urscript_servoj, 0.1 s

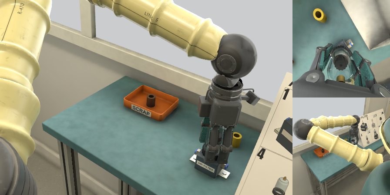R joints 112 -6 -88 131 72 -76 148, 329 -615 869, 0 0 -100, -100 1 0, 60. Torso joints 459. Camera -217 -425 1353, 84 -4 -54, -1 -100 5
servoj([1.9634, -0.1105, -1.5405, 2.2925, 1.2615, -1.3252, 2.5801])
rq_move(119)
set_torso([0.459])

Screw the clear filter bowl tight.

servoj([1.9680, -0.1123, -1.5477, 2.2900, 1.2526, -1.3292, 2.5893])
rq_move(96)
